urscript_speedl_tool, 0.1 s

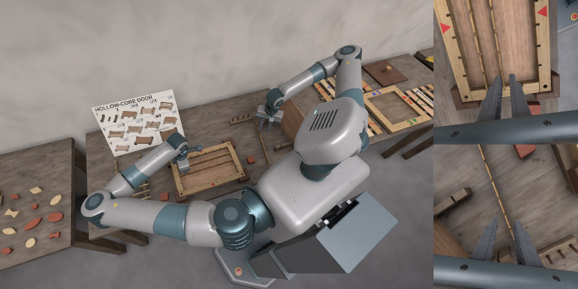R 287 973 697, 0 100 0, -94 0 34, 30. L -142 969 439, 1 100 0, 33 0 -94, 14. Base. Camera 1904, 2 85 52, 100 -2 0

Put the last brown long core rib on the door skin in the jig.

speedl(in_tool([0.042, -0.009, 0.038, 0.00, -0.02, -1.06]), a=5) # right
rq_move(195) # right
speedl(in_tool([-0.264, 0.022, -0.021, 0.01, -0.03, 0.00]), a=5) # left
rq_move(227) # left
set_base([0.000, 0.000, 0.00])
